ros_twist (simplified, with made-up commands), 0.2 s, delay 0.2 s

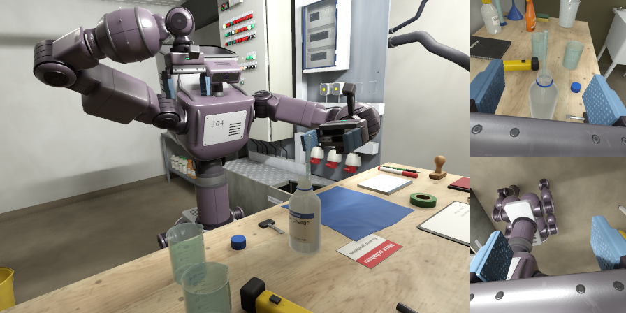R 459 -265 347, 0 0 -100, 0 -100 0, 94. L 788 -98 224, 13 -99 -10, -99 -12 -11, 94. Camera 1182 -595 361, -81 53 -25, 56 83 -7

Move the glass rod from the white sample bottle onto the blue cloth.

right_twist: {linear: {x: 0.000, y: 0.000, z: 0.000}, angular: {x: 0.00, y: 0.00, z: 0.00}}
right_gripper: {position: 0.094}
left_twist: {linear: {x: 0.002, y: -0.014, z: 0.002}, angular: {x: -0.10, y: 0.07, z: 0.11}}
left_gripper: {position: 0.094}
